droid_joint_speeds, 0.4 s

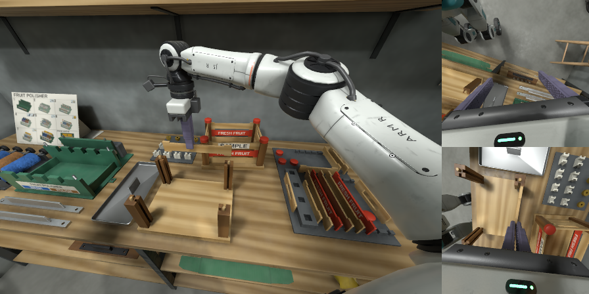R joints 107 7 -99 52 -73 96 -20, 575 -69 230, -1 0 -100, 90 -44 -1, 5. L joints 148 68 -125 104 114 -105 33, 381 381 297, 0 0 -100, 0 100 0, 128. Torso joints 344. Base. Camera 152 -29 527, 75 -27 -60, -34 -94 0

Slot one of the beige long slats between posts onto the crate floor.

[-0.08, -0.11, -0.02, -0.09, -0.03, -0.07, 0.02, 1.00, 0.00, 0.00, 0.00, 0.00, 0.00, 0.00, 0.00, 0.00, 0.000, 0.000, 0.000, 0.000]
